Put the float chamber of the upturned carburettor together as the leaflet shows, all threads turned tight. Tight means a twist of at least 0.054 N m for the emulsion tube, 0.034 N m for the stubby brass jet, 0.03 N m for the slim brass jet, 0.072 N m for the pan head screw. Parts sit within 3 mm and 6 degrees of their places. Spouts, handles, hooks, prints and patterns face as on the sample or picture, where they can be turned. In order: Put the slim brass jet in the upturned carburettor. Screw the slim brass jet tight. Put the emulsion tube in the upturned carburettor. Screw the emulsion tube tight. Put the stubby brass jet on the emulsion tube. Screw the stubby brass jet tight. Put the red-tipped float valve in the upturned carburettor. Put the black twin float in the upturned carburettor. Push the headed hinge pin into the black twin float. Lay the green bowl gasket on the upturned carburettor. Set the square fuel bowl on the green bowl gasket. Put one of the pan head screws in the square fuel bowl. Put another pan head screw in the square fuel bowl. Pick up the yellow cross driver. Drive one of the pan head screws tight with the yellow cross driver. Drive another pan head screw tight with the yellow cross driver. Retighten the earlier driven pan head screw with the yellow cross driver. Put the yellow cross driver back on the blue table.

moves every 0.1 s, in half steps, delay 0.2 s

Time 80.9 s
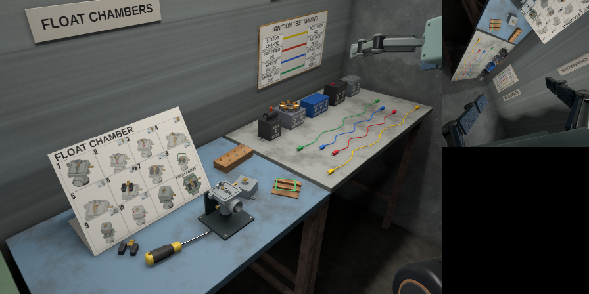C531 R578547399475540588404479483138e585521250

hold
B501499500
B503496500
B506491500
B509486500
B512482500
B515478500
B517475500
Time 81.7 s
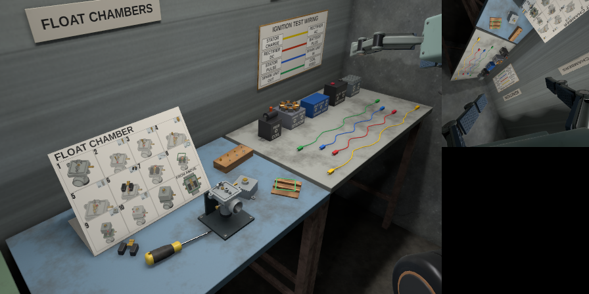C531 R580547404475539588404479483138e587521256

B519472500
B521469500
B522467500
B523465500
B524464500
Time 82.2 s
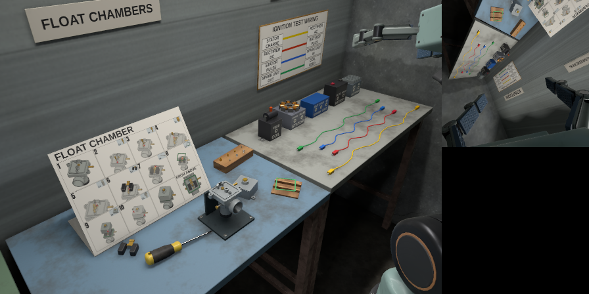C531 R586547421475539588404479483138e594521274

B525463500
B526462500
B526462500
B525463500
B523465500
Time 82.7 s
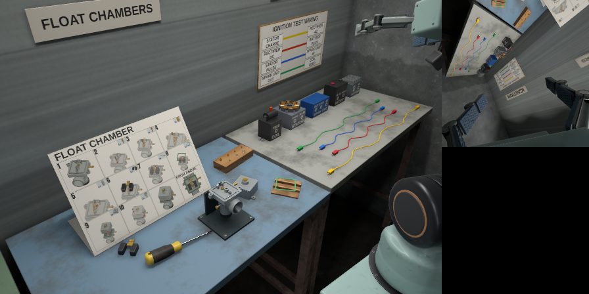C531 R595547444475540588404479483138e603521297

B522467500
B521469500
B519472500
B516476500
B514479500
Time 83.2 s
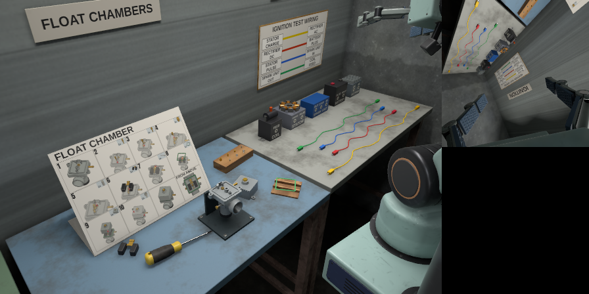C531 R603547465475540588404479483138e611521317

B512483500
B509487500
B506491500
hold
hold
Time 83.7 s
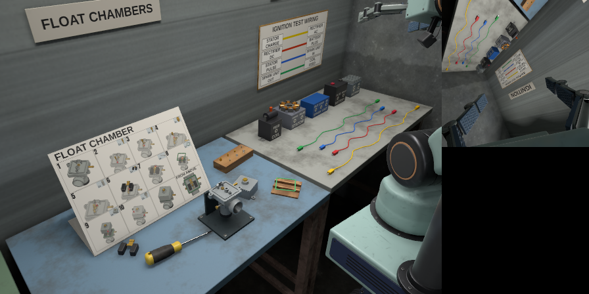C531 R607547476475540588404479482138e614521327

hold
hold
hold
R500502500
R500508500e500508500
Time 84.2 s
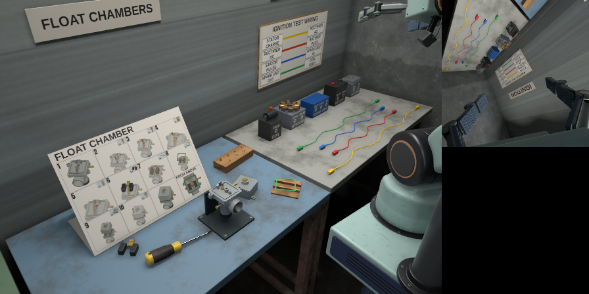C531 R608547476475540588404479482138e614521327

R500522500e500522500
R500536500e500536500
R500546500e502542499
R500552500e504544499
R500546500e503542501
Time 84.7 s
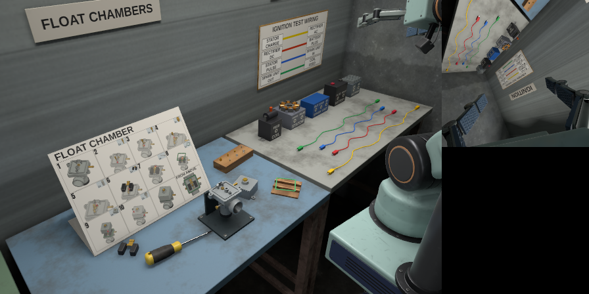C531 R608553476475540588404479482138e615527327

R500540500e500540500
R500538500e498540501
R500538500e498540501
R500540500e498540501
R500540500e500540500
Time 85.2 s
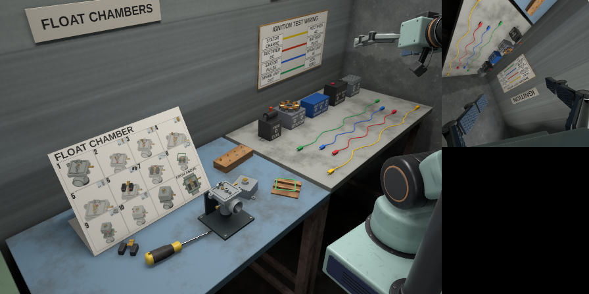C531 R608565476475539588404479482138e615539327

R500540500e500540500
R500540500e500540500
R500532500e496538501
R500520500e494532502
hold
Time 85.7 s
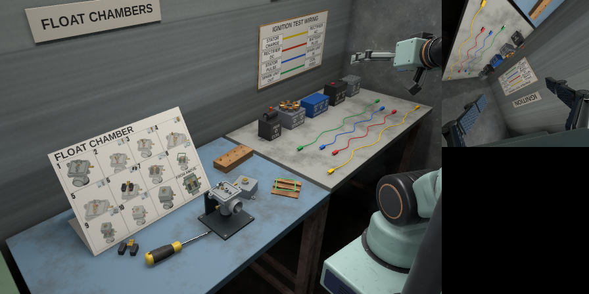C531 R608576476475539588404479482138e615550327

hold
hold
hold
hold
hold
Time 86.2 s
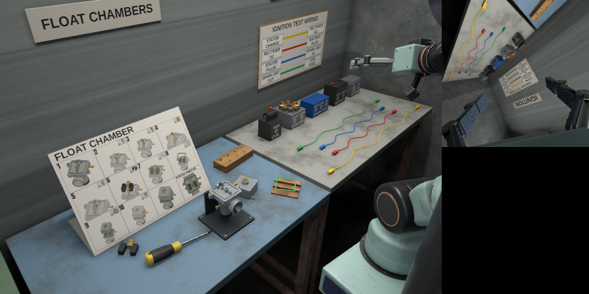C531 R608577476475540588404479482138e614552327

Re522508497
Re538512496
Re539512497
R496500501501498497460e528508502
R481490508500494486460e502492511
R464482515499490474460
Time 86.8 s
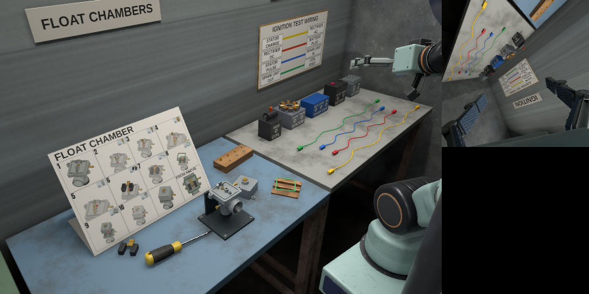C531 R607577476475539588404479482138e622554327

R443490522498484462460
R433502527499476452460
R433510527499472450460
R437512524500472451460
R440514522500470451460
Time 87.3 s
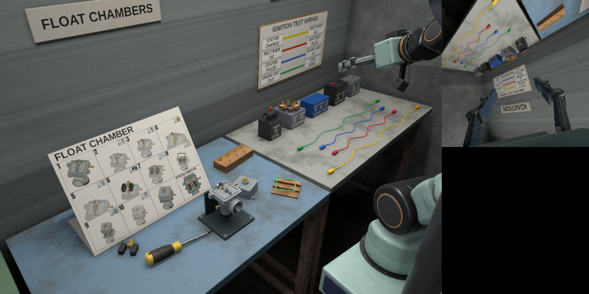C531 R594576482476549584406511467081e617545337

R442516521499468450461
R446518520498466451500
R446518520498462451500
R449518521498460451500
R448520519498458451500e503478564
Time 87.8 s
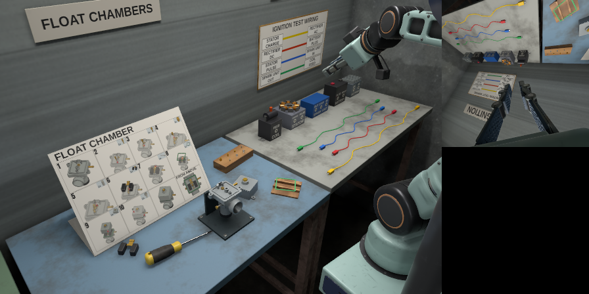C531 R578580488479561576435549442020e614538351

R448520519498456451500e502482567
R450522520498454451500e497482570
R450522520496452452500e486484568
R449522518494450453500
R449524518494446453500
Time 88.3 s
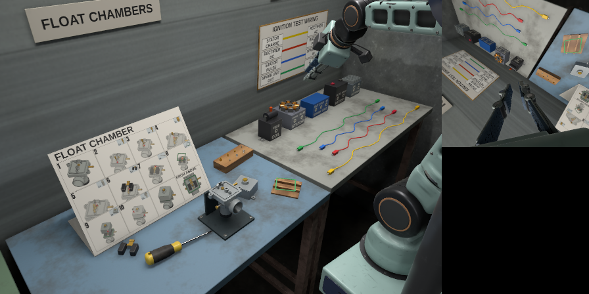C531 R564586493481573566492566425020e612532369

R448526519494442453500
R449528521494440456500
R448528519492438457500
R448528519492436460500
R446530520492432460500
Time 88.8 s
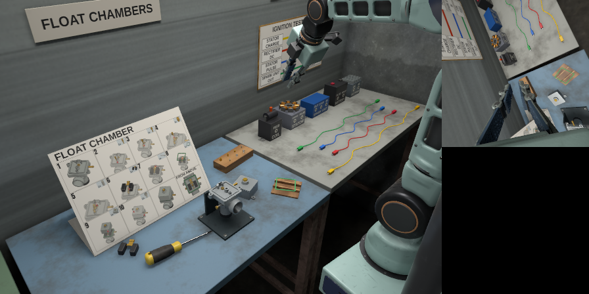C531 R550593499485585551558549435020e600531387

R446534520490430461500
R444536521489426464500
R443538522489424466500
R443542522487422467500
R440548522485418471500
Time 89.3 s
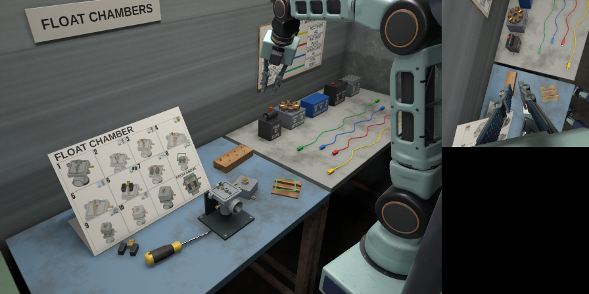C531 R535601504490593534598515486020e582535405

R438552523485416474500
R438558523482414478500
R437568524482414481500
R439580525483418485500
R446584520483426490500
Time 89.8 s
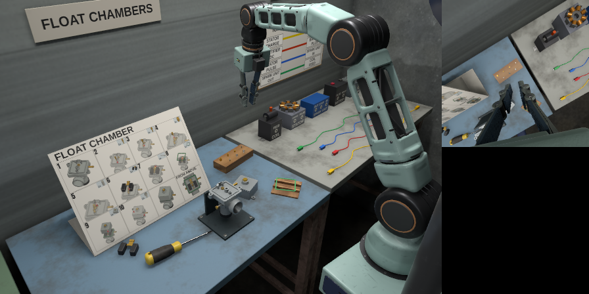C531 R518616510496599513580495560020e566551430

R460580516487444495500
R475568510492464498500
R488550504497482499500
R494536502
R497516499
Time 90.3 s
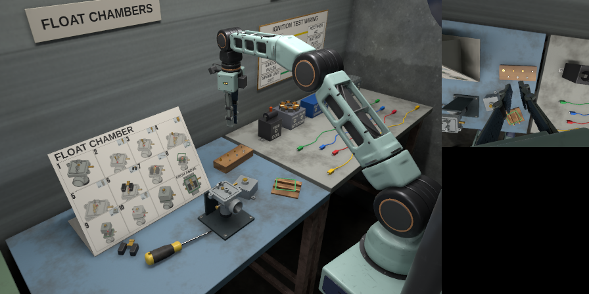C531 R507637515500600499538500593020e558568444

R500504500
hold
hold
R492518503
R483538504
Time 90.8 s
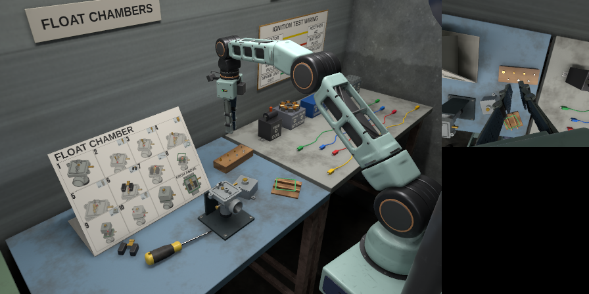C531 R507640515500600500537500593020e558568444

R478562508
R478572508
R485572506
R489562502
R496544501501500502500
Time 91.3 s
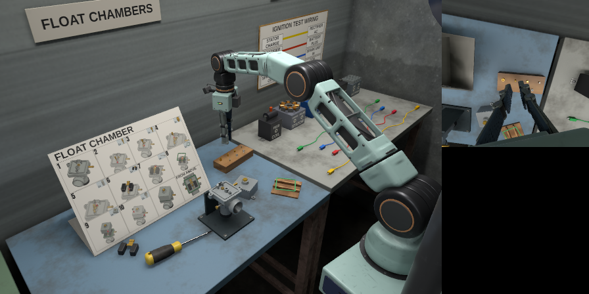C531 R502656516501600500537500593020e554576447

R500530500
R501516502
hold
R500500500
hold
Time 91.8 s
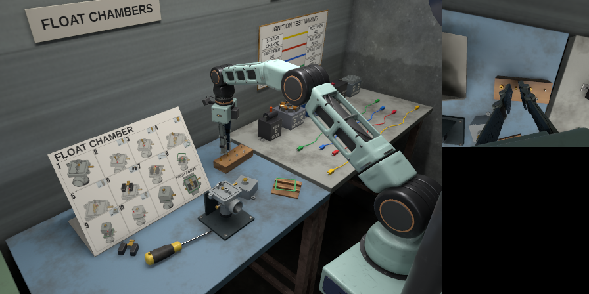C531 R501663517500600500537500593020e553577448

hold
R502502499
R502506499
R502510499
R500510500
R500508500
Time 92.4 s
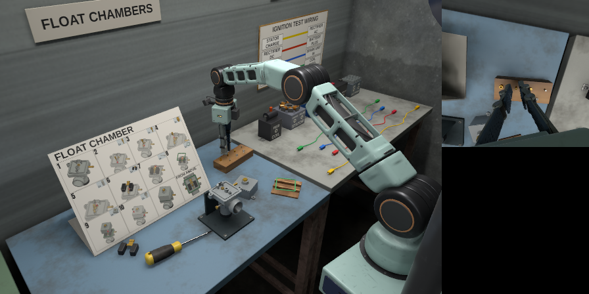C531 R501664516500600500537500593020e553577448

R500508500
R500510500
R500510500
R500510500
R500508500
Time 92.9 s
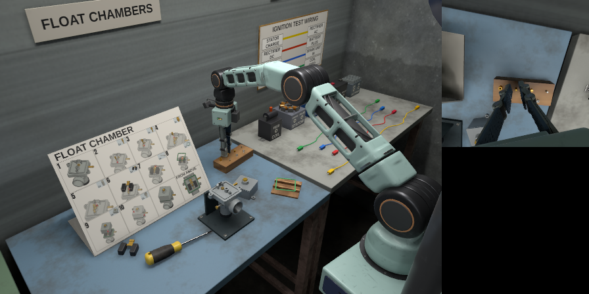C531 R502667516500600500537500593020e553578448

R500508500
R500510500
R500500500
hold
hold
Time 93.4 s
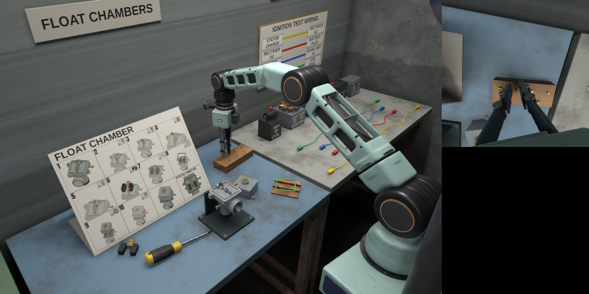C531 R502667516500600500537500593020e553578448

hold
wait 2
R499496498
R499492498
R500492500
hold
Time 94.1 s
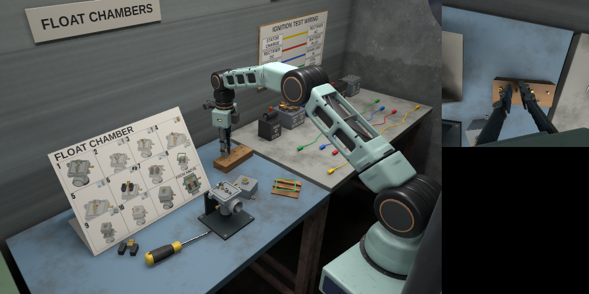C531 R501667516500600500537500593020e553578448

hold
R500500500500500500480
hold
hold
hold
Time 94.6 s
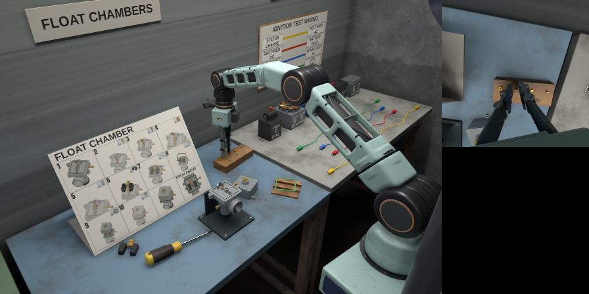C531 R501666516500600500537500593007e553578448

hold
hold
hold
hold
R500484500
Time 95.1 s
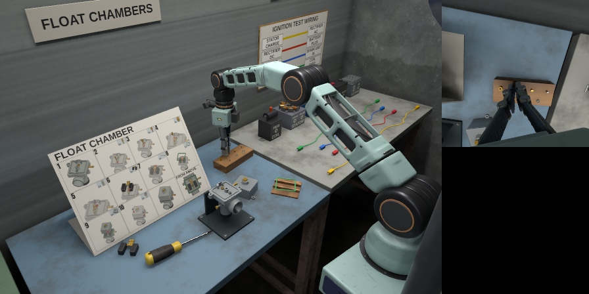C531 R501666516500600500537500593005e553578448

R499466498500498500500
R500450493500488500500
R500442483500474500500
R501432456500452500500
R502424428499432498500
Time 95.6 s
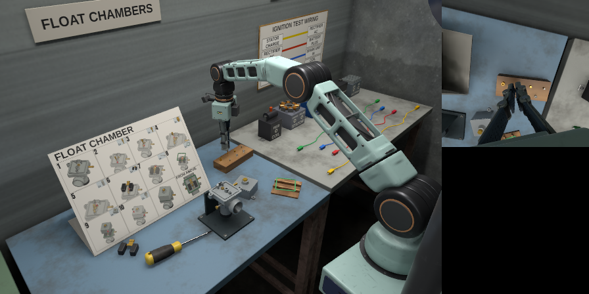C531 R501656515500600500528500596005e555573446

R503428408499416498500
R504438400497404499500
R506450399497400499500
R507458398497398499500
R507464401499400498500
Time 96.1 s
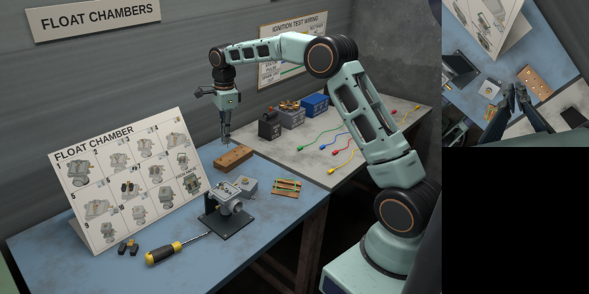C531 R502639490499600501450499586005e565552431

R508466402499400498500
R508470399497398499500
R509474397497400499500
R508476392497402499500
R509478389499406498500
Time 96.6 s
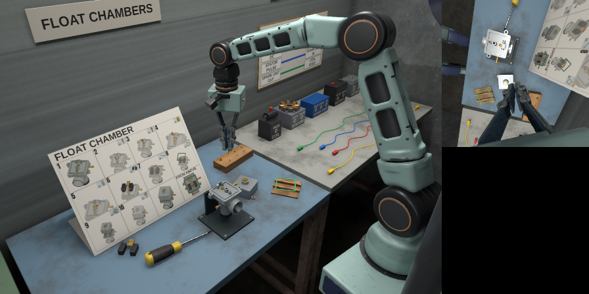C531 R504630463499600501400499509005e577540416

R508486395499418498500
R506494403497434499500
R504506422497458499500
R504516442497478499500
R500526468497492499500
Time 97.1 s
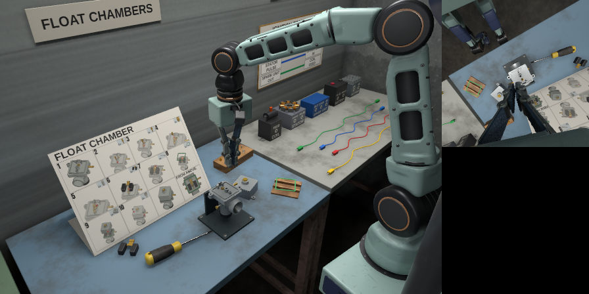C531 R506627436500600501417500444005e584534402

R500528490
R500518500
hold
hold
R498514504
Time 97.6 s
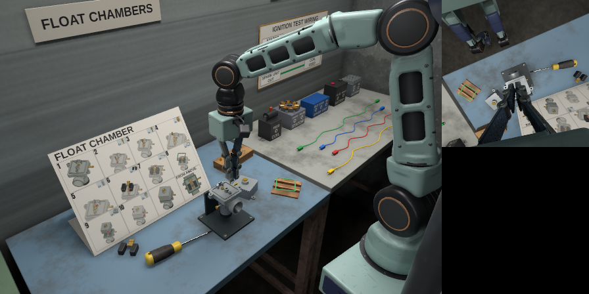C531 R506632432500600500419500441005e584534401

R496526508
R496528505
R498520501
R500510500
hold
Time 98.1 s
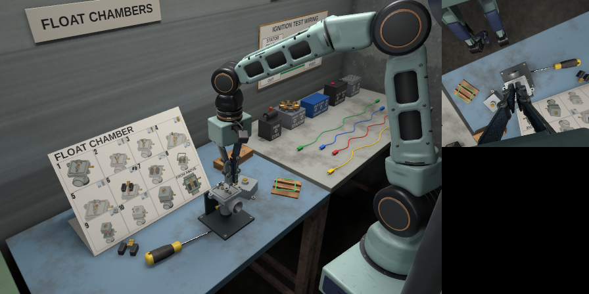C531 R506637433500600500419500441005e582535404

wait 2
R500500500
R500502500
R500506500
R500508500
R500510500
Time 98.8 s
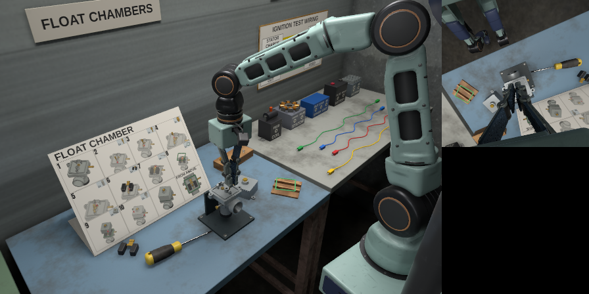C531 R506638433500600500419500441005e582535404

R500510500
R500510500
R500510500
R500510500
R500510500
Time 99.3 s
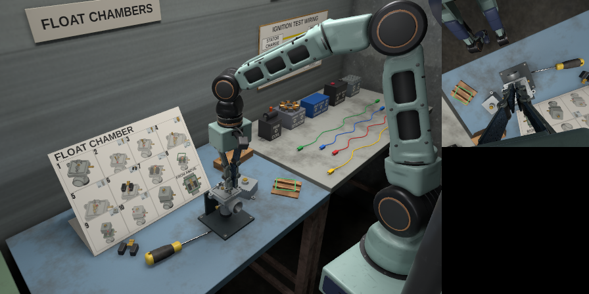C531 R506641433500600500419500441005e581535405

R500510500
R500510500
R500508500
R500500500
hold
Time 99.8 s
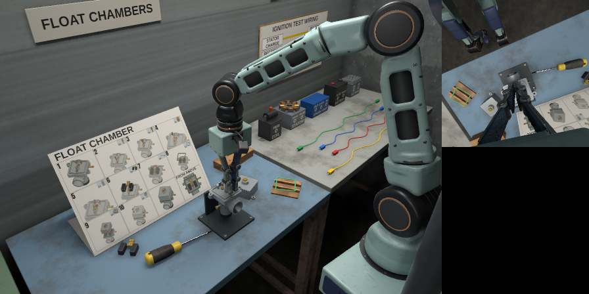C531 R506643433500600500419500441005e580536406

hold
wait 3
R500500500500508500500
R497500499500548500500
R493500497500590500500
R493500497502608499500
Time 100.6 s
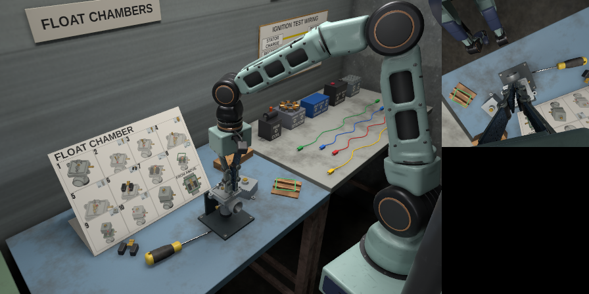C531 R506643432500600500411500454005e580536406

R493500500500612500500
R493500500500614500500
R492500503502614499500
R493500505502614499500
R495500506503612501500
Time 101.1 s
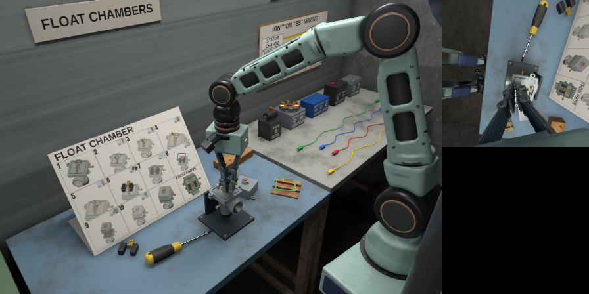C531 R504643432500600500416501555005e577536404

R496500505503614501500
R497500507500614500500
R498500508500614500500
R500500507502614499500
R502500506502614499500
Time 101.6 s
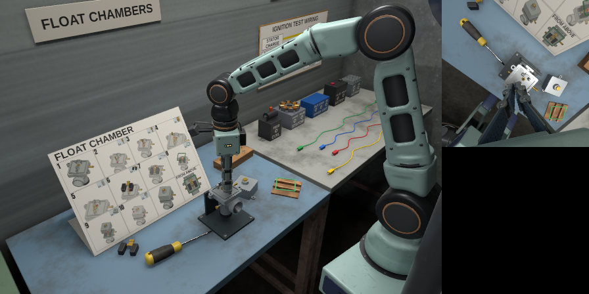C531 R503643434500600500508500600005e575536402

R505500507502614499500
R505500507502614499500
R506500505502614499500
R507500503502614499500
R508500502502614499500
